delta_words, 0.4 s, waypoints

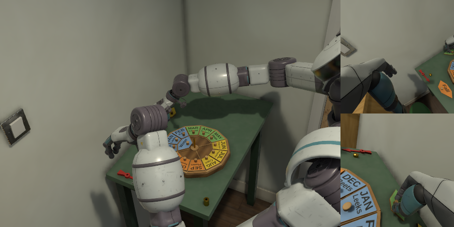R -141 1175 1387, -1 100 0, -100 -2 -6, 0, tips 22 44 154, 24 74 155, 8 54 93. L -202 890 905, 0 100 0, 87 0 -50, 119, tips 21 14 152, 30 -130 154, 6 -130 154. Base. Camera 1205, -5 62 79, 100 8 0

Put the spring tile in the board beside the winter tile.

R up 10 tipright 1 close 1t501514495i502486495m500500494 L down 1 away 1 B500500500
